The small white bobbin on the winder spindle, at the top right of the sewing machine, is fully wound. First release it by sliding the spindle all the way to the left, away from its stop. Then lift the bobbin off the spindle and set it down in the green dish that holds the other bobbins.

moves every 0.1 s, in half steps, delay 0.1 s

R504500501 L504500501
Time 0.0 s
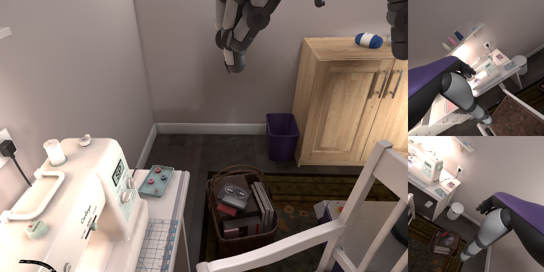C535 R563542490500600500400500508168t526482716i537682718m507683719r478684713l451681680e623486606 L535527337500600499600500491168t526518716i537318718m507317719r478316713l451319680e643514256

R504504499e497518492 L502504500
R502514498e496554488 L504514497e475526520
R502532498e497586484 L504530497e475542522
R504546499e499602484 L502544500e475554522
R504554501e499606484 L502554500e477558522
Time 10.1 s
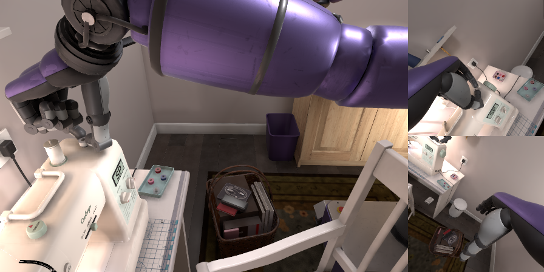C535 R563577490500600500400500508168t526481716i537682718m507683719r478684713l451681680e624558593 L434585372490600500586509450001t529439695i531401697m511423612r483428600l462428591e587536332

L506500489
L507500491m500499499r499497499
L505500493
L505500493
hold
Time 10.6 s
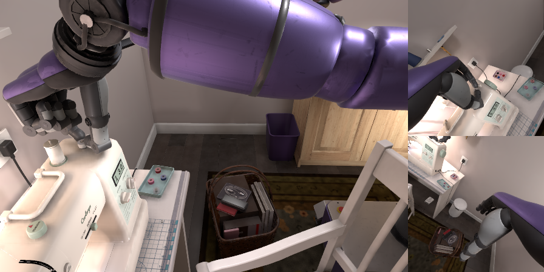C535 R563577490500600500400500508168t526481716i537682718m507683719r478684713l451681680e624558593 L434585371490600500586509450002t530439695i531401697m511421610r482425598l461426589e587535332

hold
L505500495
L506498497
L506494499
L506490499
L506486497
L506482497
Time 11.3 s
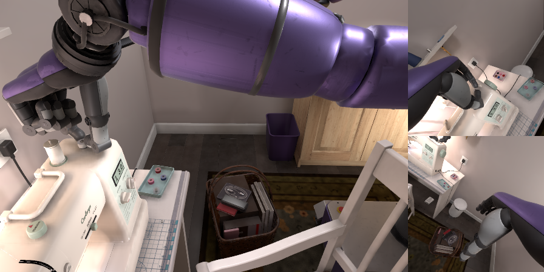C535 R563577490500600500400500508168t526481716i537682718m507683719r478684713l451681680e624558593 L434585371490600500586508450001t530439695i531401697m511421609r482425598l461426589e587535332

L506480499
L506478501
L506474501
L506470499t501490496i502509497
L508470499
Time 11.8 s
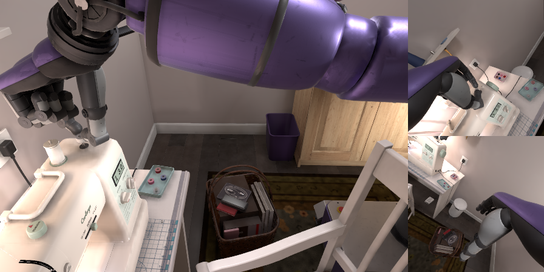C535 R563577490500600500400500508168t526481716i537682718m507683719r478684713l451681680e624558593 L434580370490599500586509450001t530439695i531401697m511421609r482425598l461426589e587533332

L508474501
L506478501
L506482499
L506488499
hold
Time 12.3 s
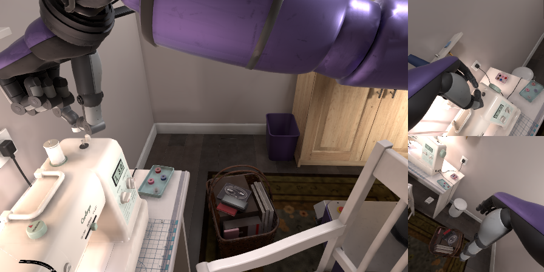C535 R563577490500600500400500508168t526481716i537682718m507683719r478684713l451681680e624558593 L434573370490600500586509450001t529438695i532402698m511421609r482425598l461426589e586529332

L508500501
hold
hold
hold
hold
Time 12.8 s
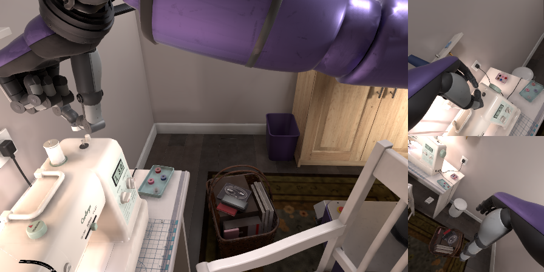C535 R563577490500600500400500508168t526481716i537682718m507683719r478684713l451681680e624558593 L434573370490600500586509450001t529438695i532402698m511421609r482425598l461426589e586529332

L516496513e487468533
L527494530500500500500e490482526
L541492552500500498500e494498527
L552496568499500494500e494500536
L557510584499502492500e493504544
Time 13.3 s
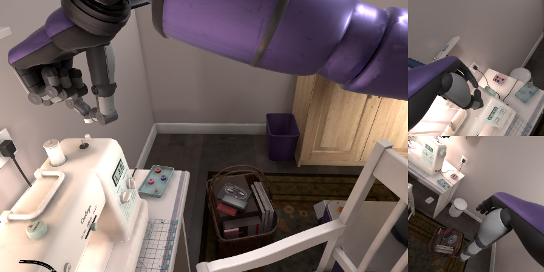C535 R563577490500600500400500508168t526481716i537682718m507683719r478684713l451681680e624558593 L440572378490600500587508451001t529438695i532401698m511421609r482425598l461426589e588534328

L557524588498502490500
L554548580498502488500
L548566569498502488500
L540584558498502486500
L532592547498502486500
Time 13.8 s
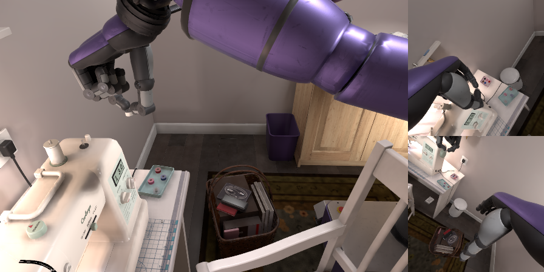C535 R563577490500600500400500508168t526481716i537682718m507683719r478684713l451681680e623558593 L454584399497600497587501450001t529438695i532401698m511421609r482425598l461426589e590545331

L527598538500500488500
L523602531500500490500
L518606521498500490500
L513606518499500492500
L512606514497500494500
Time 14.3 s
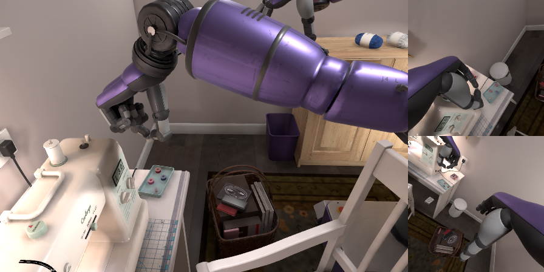C535 R563577490500600500400500509168t526481716i537682718m507683719r478684713l451681680e623558593 L460611407509599494586490450001t529438695i532401698m511421609r482425598l461426589e591553340

L510600511498500498500e497504553
L507588505500500500500e496500549
L506576501500500502500t503490496i501510495
L508564499500498502500
L506550499
